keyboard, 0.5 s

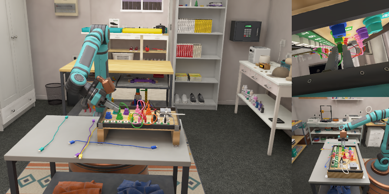R -133 445 1267, 85 53 -1, 1 0 100, 12. Camera 568, 1 29 96, 100 -2 0

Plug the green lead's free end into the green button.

> f6 x12
